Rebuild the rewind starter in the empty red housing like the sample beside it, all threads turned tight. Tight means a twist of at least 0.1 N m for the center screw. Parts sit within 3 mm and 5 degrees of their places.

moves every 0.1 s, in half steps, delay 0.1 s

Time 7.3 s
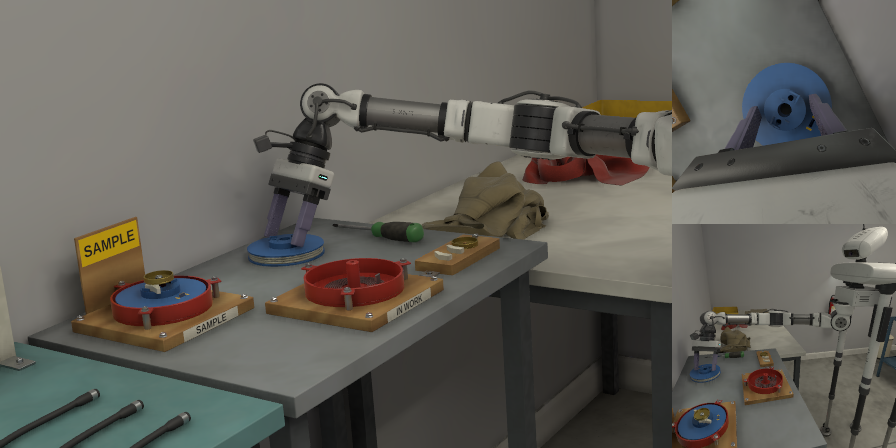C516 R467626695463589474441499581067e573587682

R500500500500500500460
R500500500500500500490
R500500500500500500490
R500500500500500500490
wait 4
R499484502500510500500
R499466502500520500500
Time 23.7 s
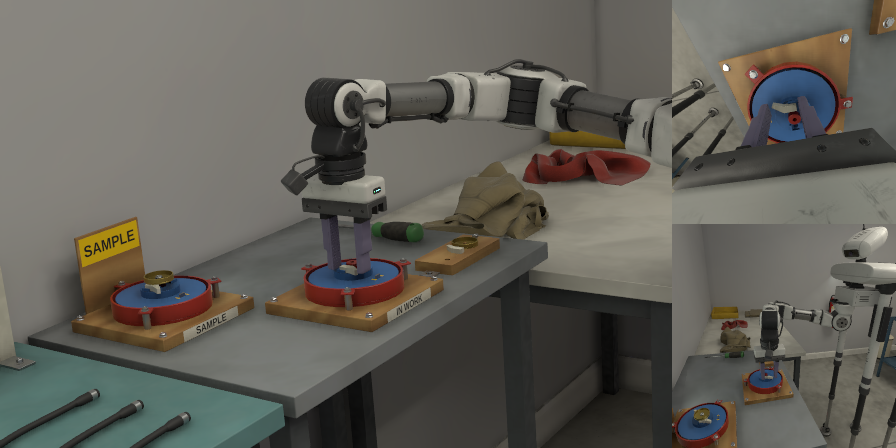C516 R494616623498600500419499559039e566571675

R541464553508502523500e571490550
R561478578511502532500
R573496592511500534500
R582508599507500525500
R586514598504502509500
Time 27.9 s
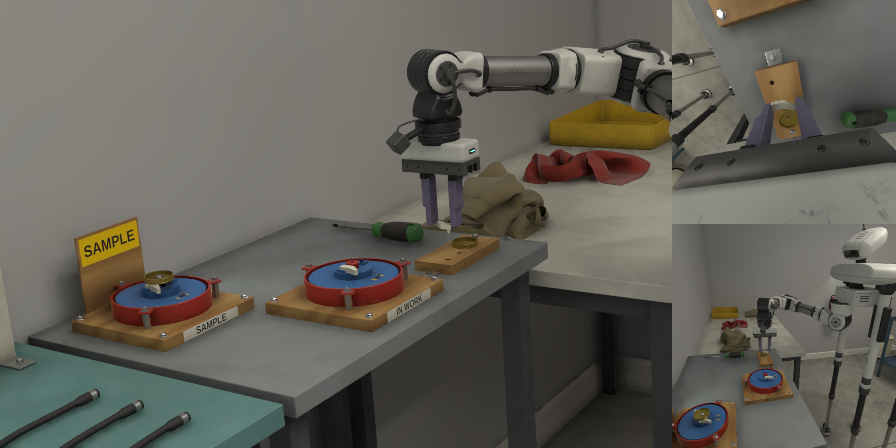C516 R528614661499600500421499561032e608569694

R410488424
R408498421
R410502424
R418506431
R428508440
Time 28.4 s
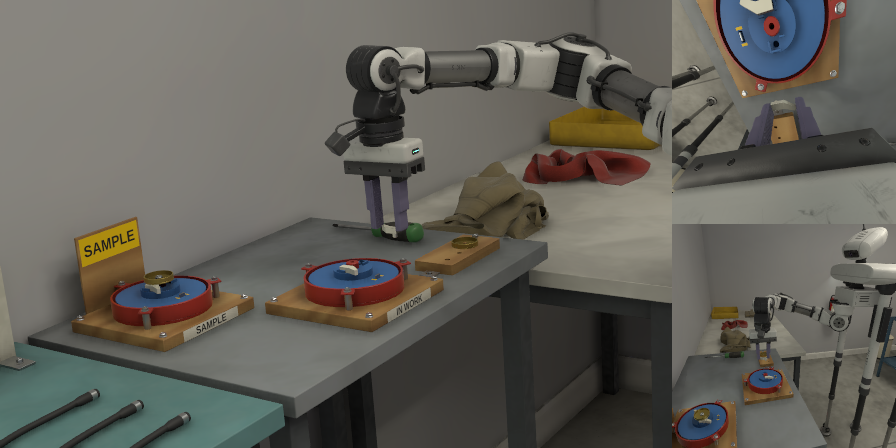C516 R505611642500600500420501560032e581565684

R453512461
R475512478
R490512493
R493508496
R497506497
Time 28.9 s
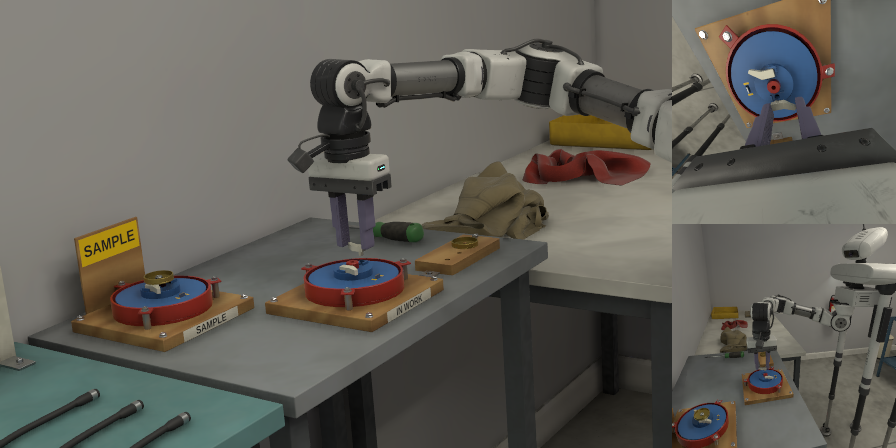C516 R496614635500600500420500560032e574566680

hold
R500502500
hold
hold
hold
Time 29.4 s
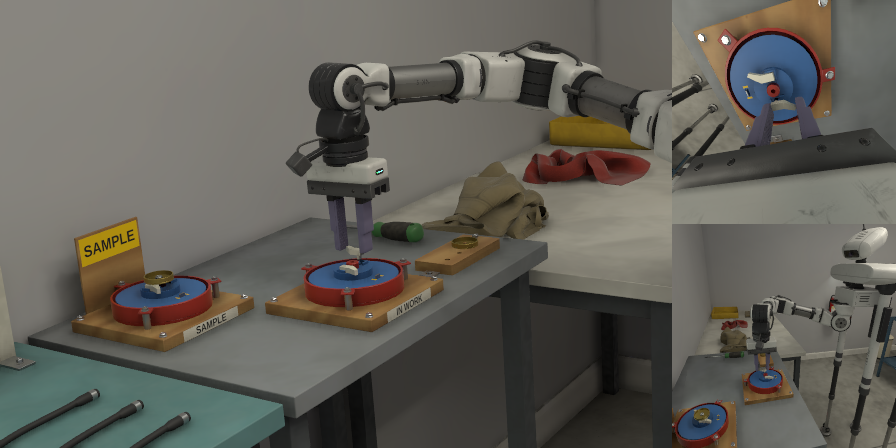C516 R496614634500600500420500560032e573566680

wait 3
R500502500
R500504500499500502500
R502508501499502502500
R502510501499502502500
R500510500
R499510498
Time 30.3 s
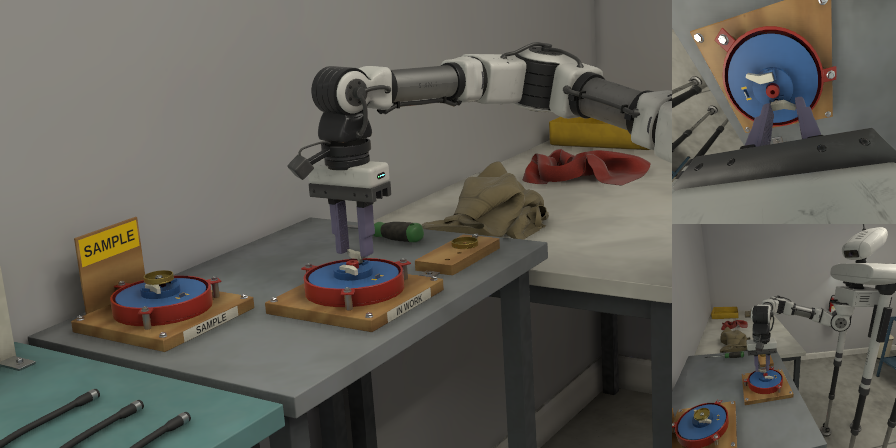C516 R496616634499600500421499561032e574567680

R501510498
R500510500
R500506500
R500504500
hold
R500502500
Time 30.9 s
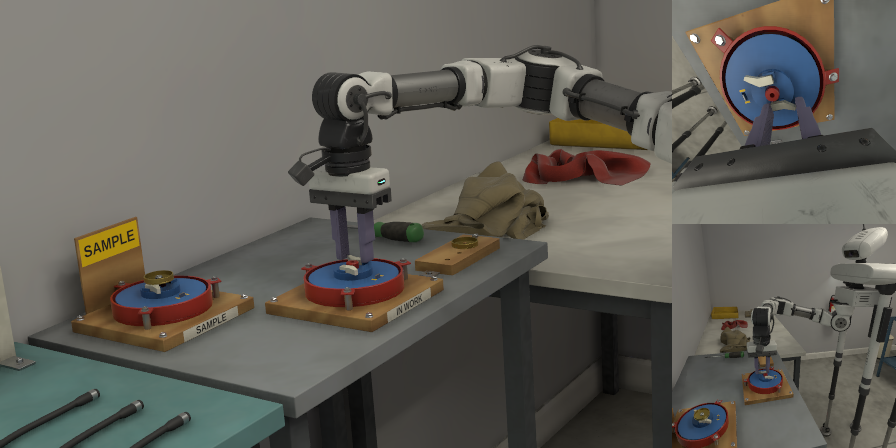C516 R496618634499600499421499561032e574568680

hold
R500500500
hold
hold
hold
hold
hold
R500500500500500500510
R500500500500500500507
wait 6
R500484500
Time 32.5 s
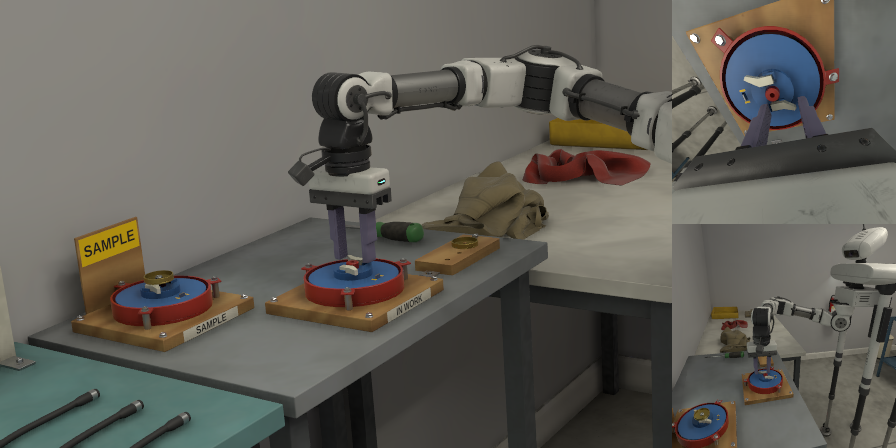C516 R496618634499600499421499561039e574568680

R505468504499502502515
R523458521501514513500
R545462546502530523500
R567478571503548534500
R582496584503556538500
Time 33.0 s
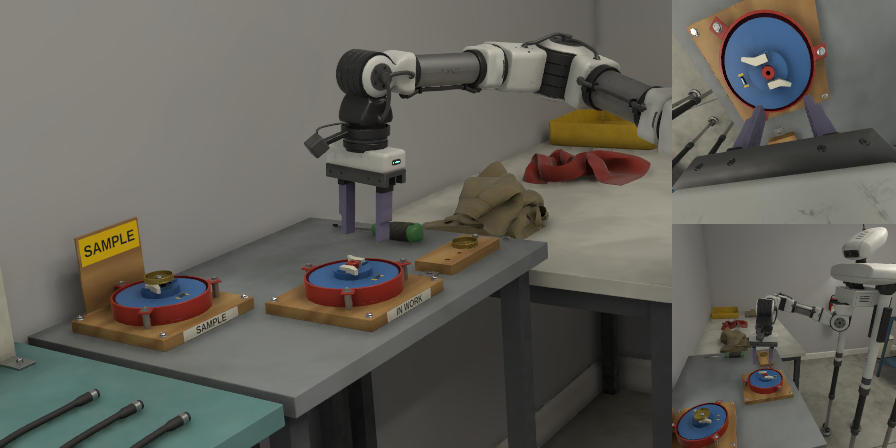C516 R504610642484599502434488574054e589564688

R591508589500560535500e663514549
R593512589494558527500e658530535
R594518585484556518500
R595524584476554512500
R589530576470550510500
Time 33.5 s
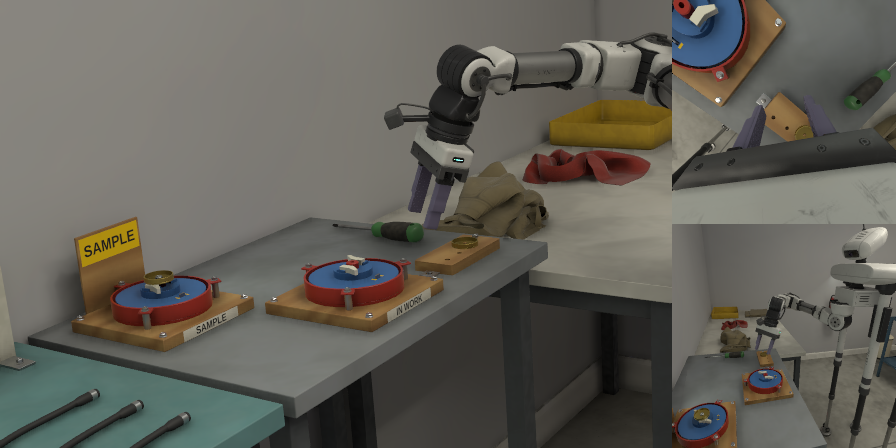C516 R528614664466594508482485597054e629572696

R575536563471542508500
R549536539480526505500
R522530519491512504500
R507520506498504501500
R503514503
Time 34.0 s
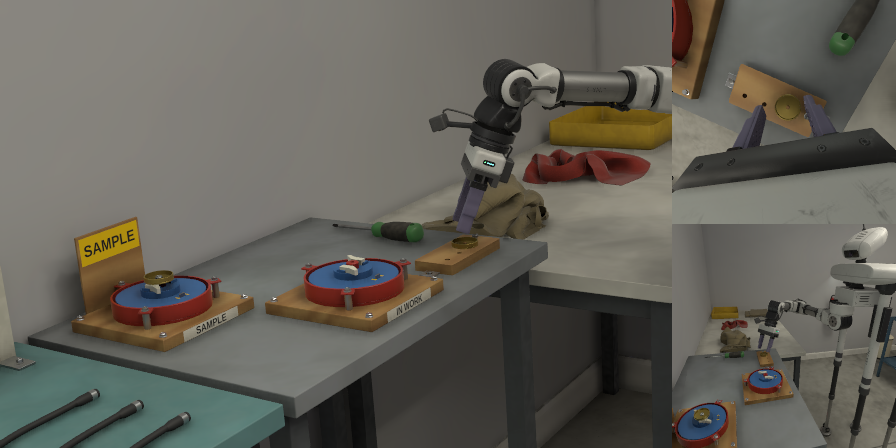C516 R539621674462592501504500600054e648583693

hold
R500504500
hold
R500502500500502500500
hold
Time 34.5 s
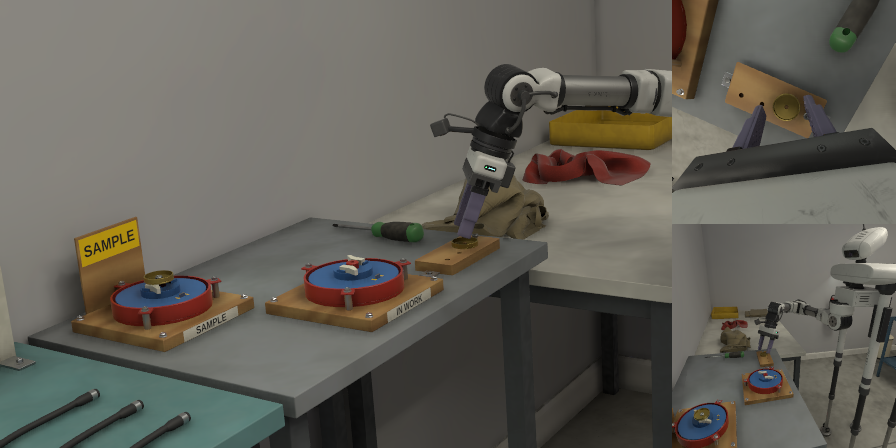C516 R539622674462592502504500600054e648583693

hold
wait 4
R500508500500500500495
R499518502499500502500
R500524500
R502522501
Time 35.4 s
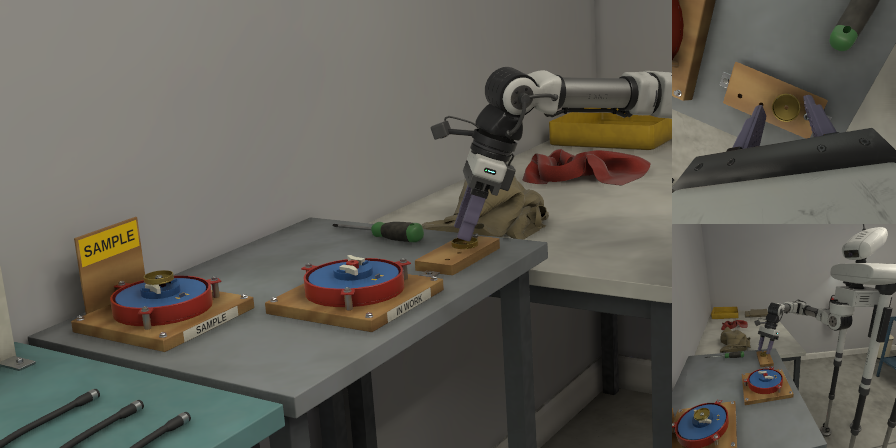C516 R539625674461592501504500600054e649585693

R500514500
R500508500
hold
hold
R500500500500500500487
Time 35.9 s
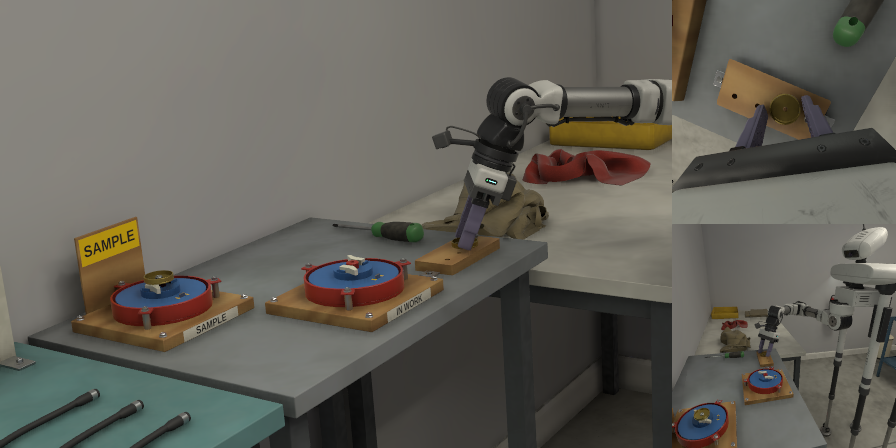C516 R539627674461592502504500600049e649586693

hold
R500500500
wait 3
R497484497
R492466493
R479440477
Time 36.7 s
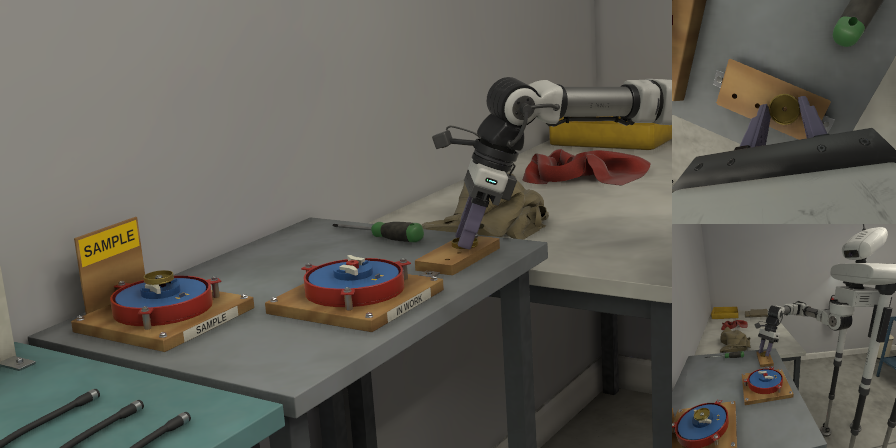C516 R539625674461592502505500600040e648584693

R463424462
R437434436
R418456416
R407482404e363466504
R404494401500500500500
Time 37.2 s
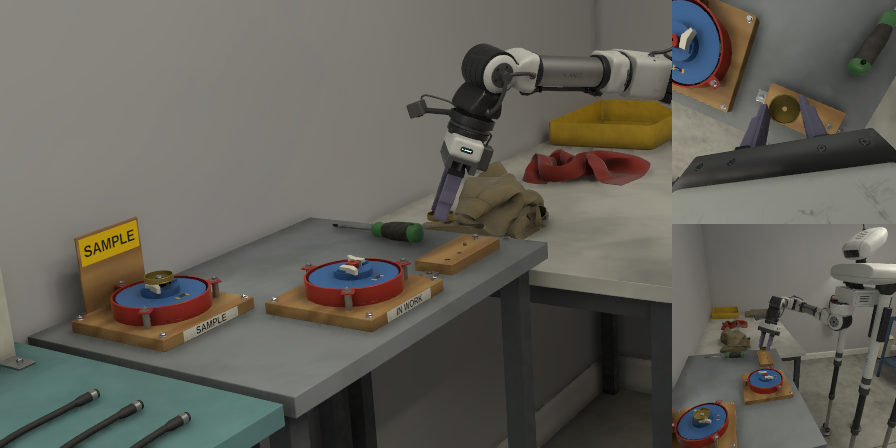C516 R525611659461592502504500600040e624572696

R404502401501500498500
R405502404
R410502407
R420504417
R444508442
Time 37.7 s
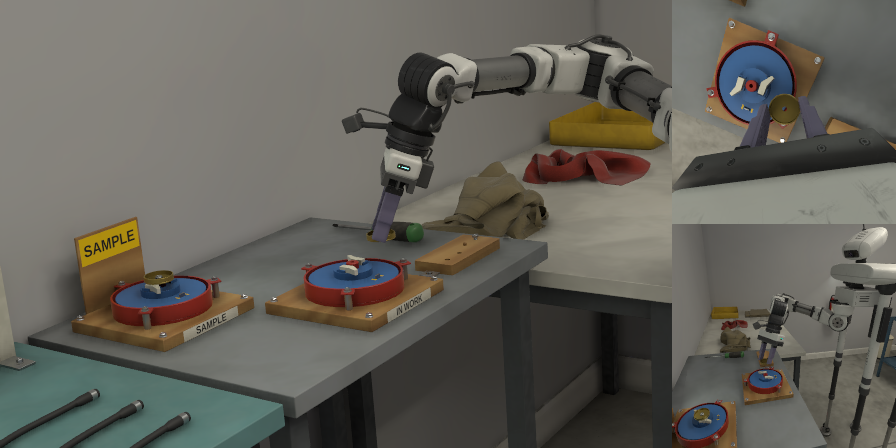C516 R501611635463593502504500600040e591566689

R470512468
R487512488
R492508493
R495506496
hold
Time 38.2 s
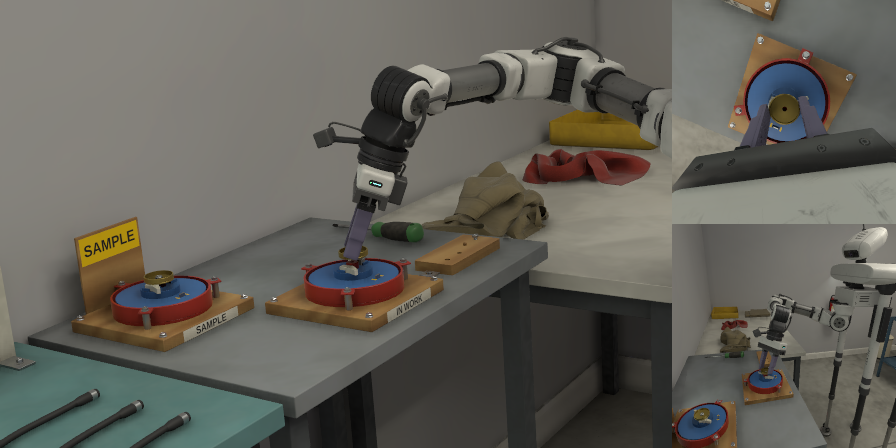C516 R494614628462593502504500600040e585567686

R501502498
hold
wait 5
R499500502
R499502502499500502500
R501506502
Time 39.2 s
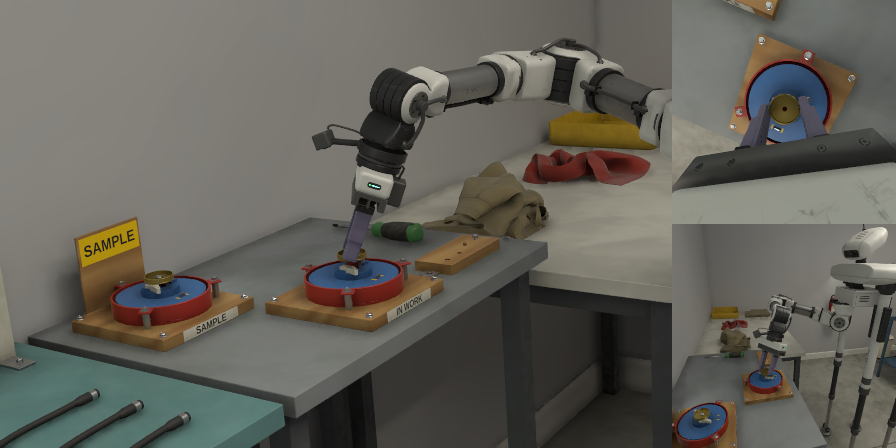C516 R494614628462592501504500600040e585567686

R501508502
R500506500
R500506500
R500506500
hold
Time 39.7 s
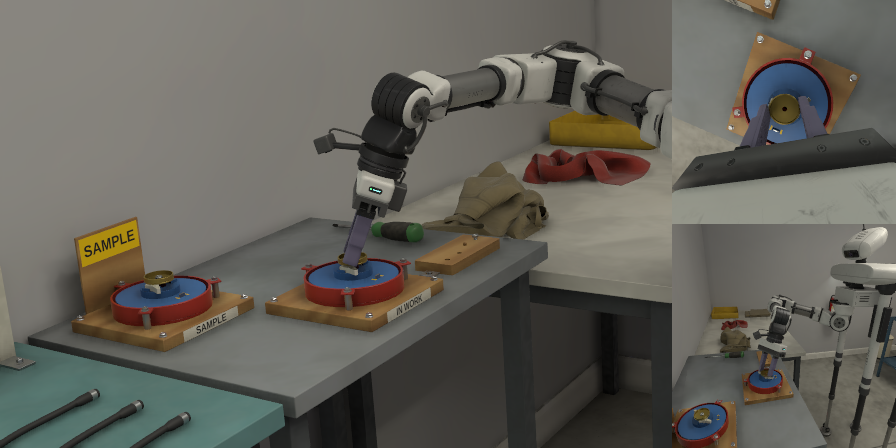C516 R494616628461592501504500600040e585568687

hold
hold
R500500500500500500510
R500500500500500500507
hold
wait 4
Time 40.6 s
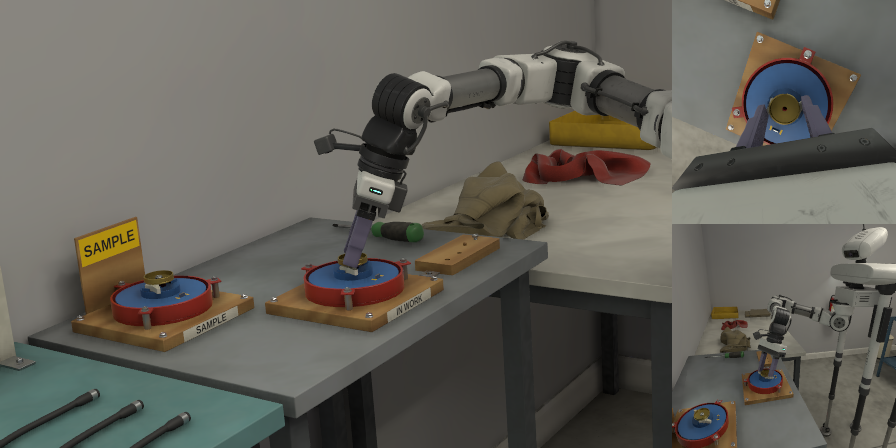C516 R494616629461592501504500600047e585568687

hold
R500484500
R505470506502496499478
R525466528512476493500
R551476554523454486500
R571488577532436484500e568490524
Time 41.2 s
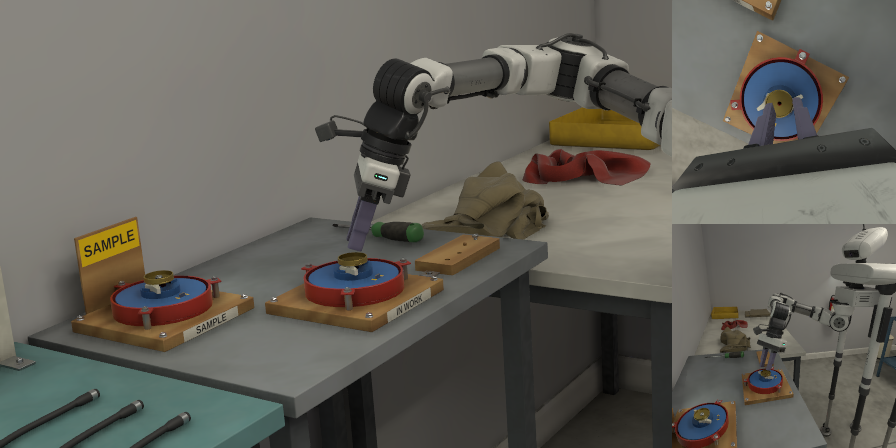C516 R499611634465594503489493599025e590564688

R579500587537428486500e583498528
R584508593537420488500
R584510593531416488500
R585512593520412487500
R588516592511412482500
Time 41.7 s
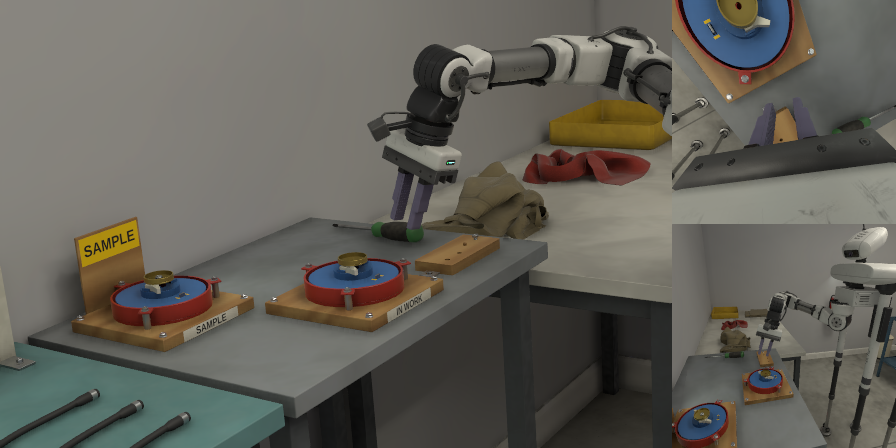C516 R520612656471595508428473564025e616567695

R591520589505410474500
R592522587502412465500
R585528581504418464500e539522501
R573532571505430468500
R549532547506454479500
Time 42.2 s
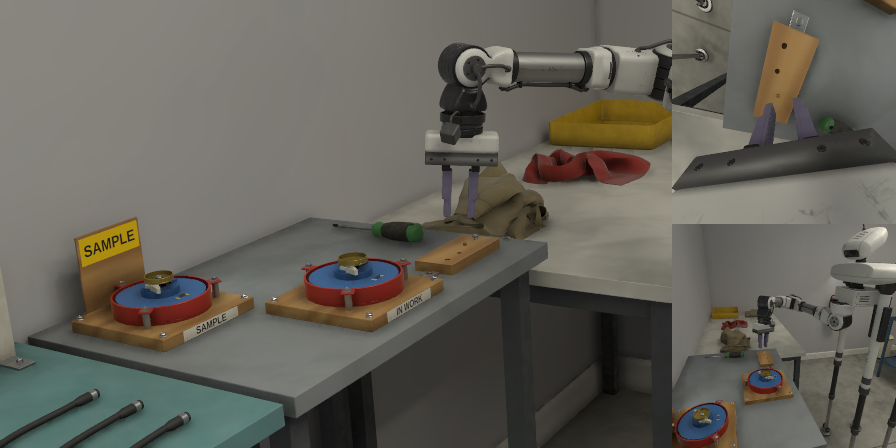C516 R542618677495600498400495499025e632574696

R524528524503476488500
R506520508
R501514504501496498500
hold
R500504500
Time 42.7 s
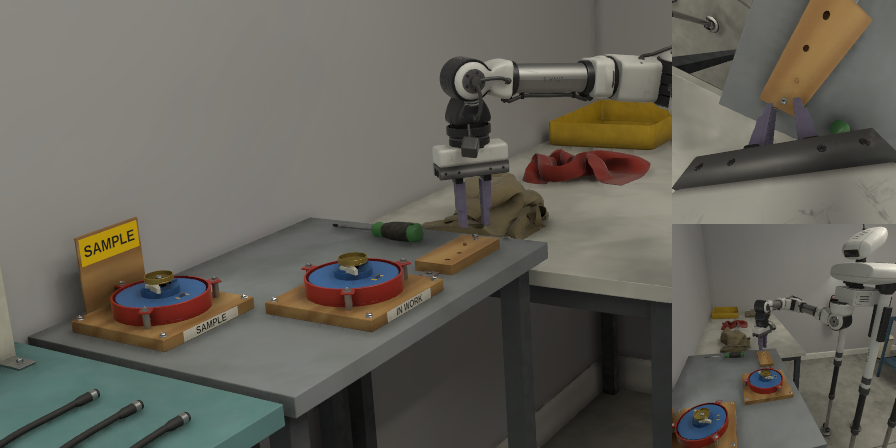C516 R545623681500600500401500488025e633575696

hold
hold
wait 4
R500506500502500501493
R501514498501500502500
R501520498
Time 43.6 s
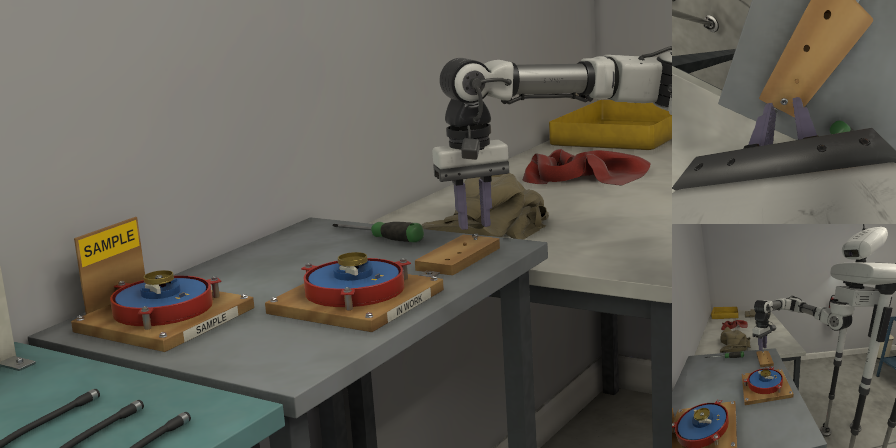C516 R545624681500600501401500488023e634576696

R500518500
R500512500
R500506500
hold
R500502500
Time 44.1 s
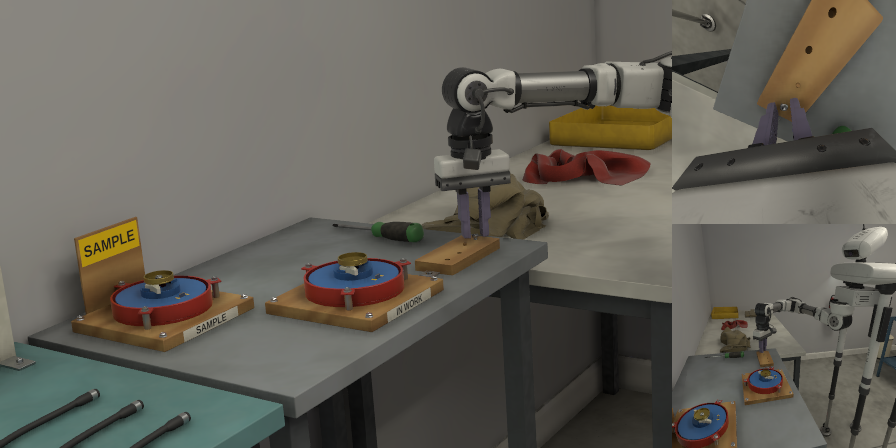C516 R545627681499600500401499488018e634578696

R500502500500500500489
R500500500
hold
hold
hold
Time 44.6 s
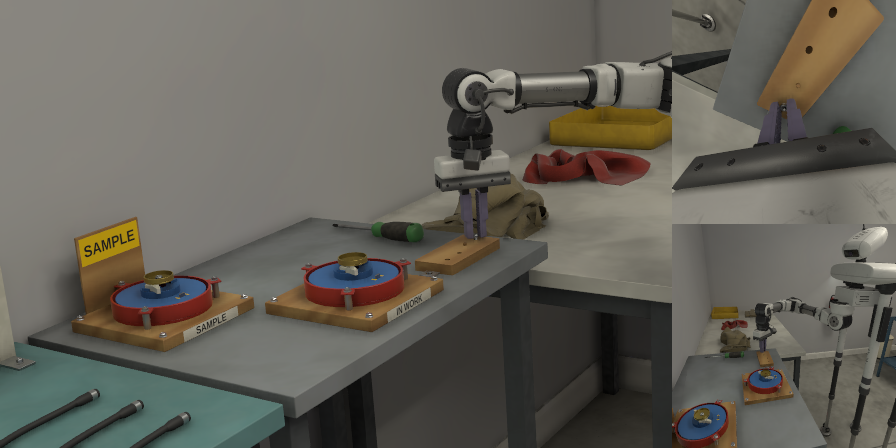C516 R545627681499600500401499488010e634578696

hold
R500500500500500500497
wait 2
R499486498500498500500
R495466494500494500500
R484438485500484500500
R470422468500470500500
R447424445500446500500e430454497
R428442425500426500500e411444491
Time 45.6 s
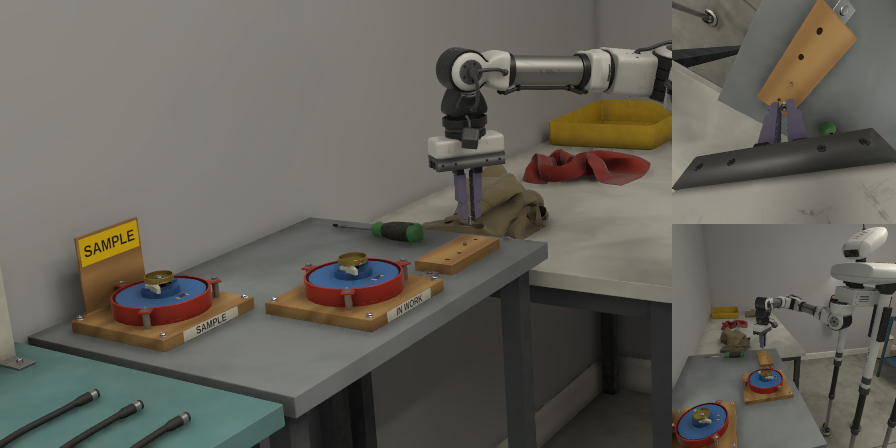C516 R541614676499600500404499473010e626570696

R415466411500412500500e391462487
R411486406500408500500e382482483
R409500405498406499500e377508479
R407502404500406500500
R407502404500406500500
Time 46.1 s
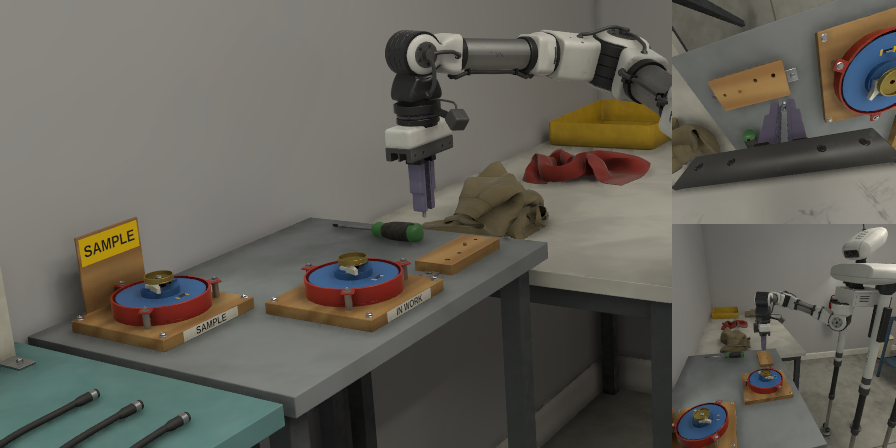C516 R519608654500600499450499413010e596566691

R409504405500406500500
R415506411500410500500
R425506420500420500500
R447510445499446502500
R471514471499470502500
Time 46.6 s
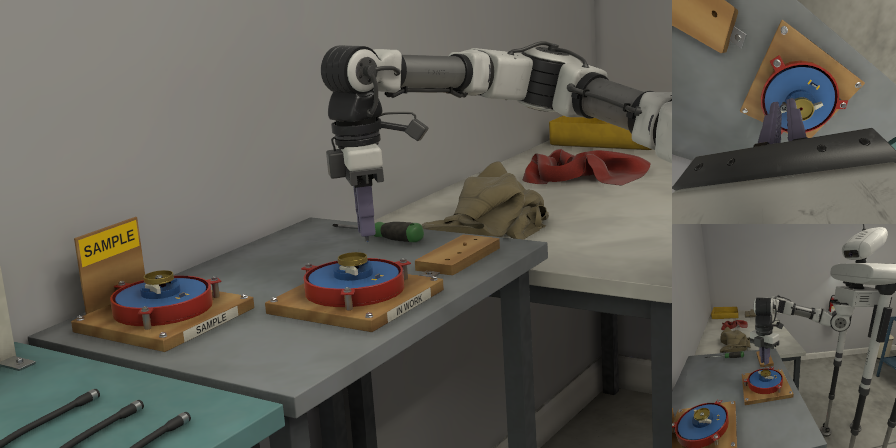C516 R498609631501600500524500403010e571568678

R489512488499488502500
R493508494500494500500
R495506496500496500500
hold
hold
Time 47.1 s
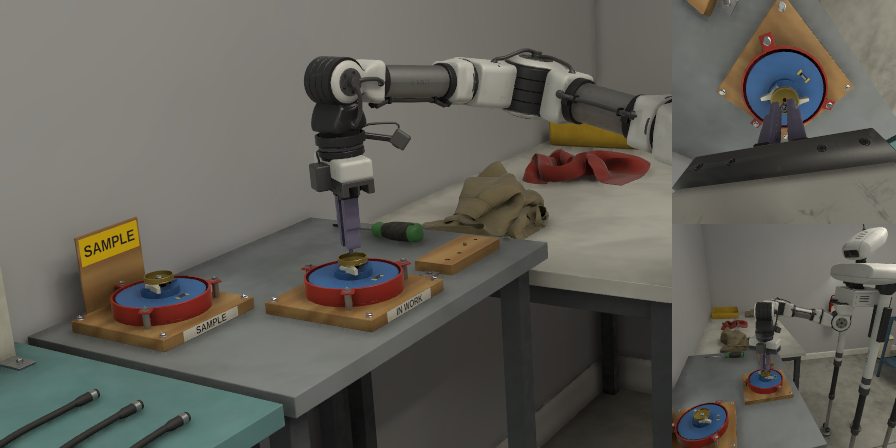C516 R495612629500600500533500406010e569569677

R500500500
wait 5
R501502498
R502504499502500499500
R502508499
R502508501502500499500
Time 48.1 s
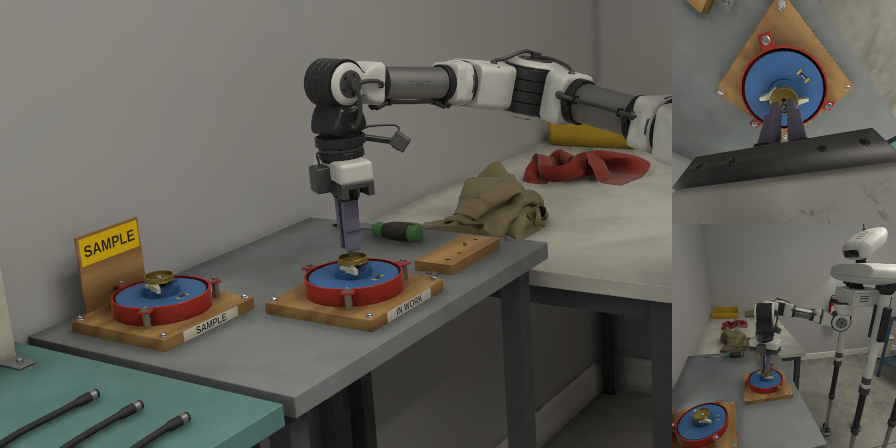C516 R495612628501600501533500406010e569569677

R500510500
R500510500
R500512500
R502512501
R500510500
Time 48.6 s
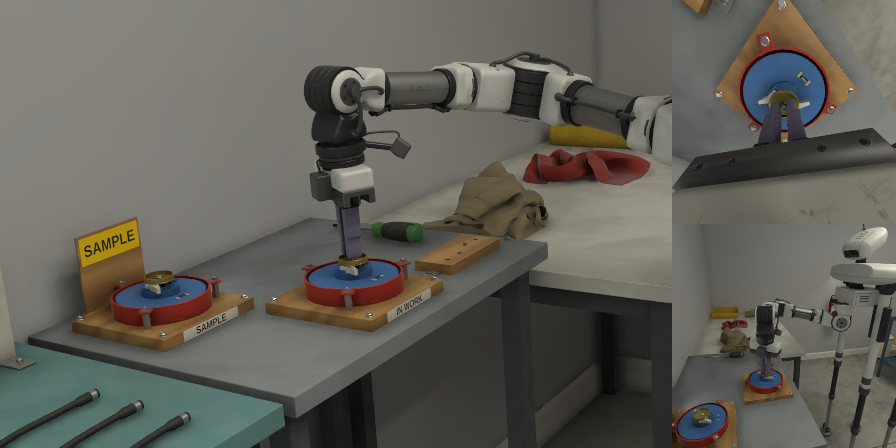C516 R495615629501600501533501406010e569571677

R500500500
hold
hold
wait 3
R501500498499548502500
R501500498499598504500
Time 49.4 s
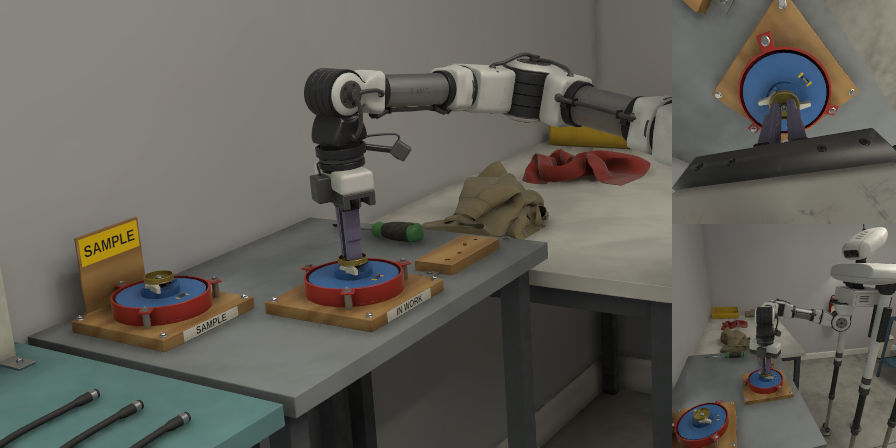C516 R495615629501600501524501403010e569570677

R501500498499624504500
R500500500499626502500
R500500500500626500500
R500500500500626500500
R500500500500626500500
